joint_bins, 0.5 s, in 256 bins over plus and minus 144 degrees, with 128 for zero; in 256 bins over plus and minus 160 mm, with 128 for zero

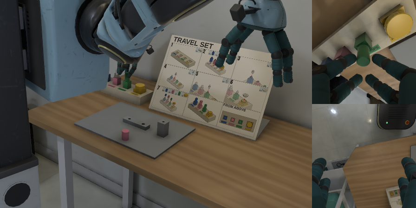R joints 50 129 -29 130 127 -94 -74, 260 -397 1137, 0 0 -100, 0 100 0, 112, tips 19 -66 131, 19 66 131, -19 66 131, -19 -66 131. L joints 79 37 -94 56 -93 94 -95, 531 332 865, -27 12 -95, -42 -91 0, 23, tips 19 19 130, 19 -19 130, -19 -10 129, -19 10 129. Torso joints 708. Base. Camera -348 -750 1350, 64 65 -41, 73 -68 6

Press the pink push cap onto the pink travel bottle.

128 128 128 128 128 128 128 255 128 128 128 128 128 128 128 128 128 128 128 128 130 131 129 134 128 130 131 70 128 131 129 128 125 129 128 118 129 128 138 129 128 128 128 128
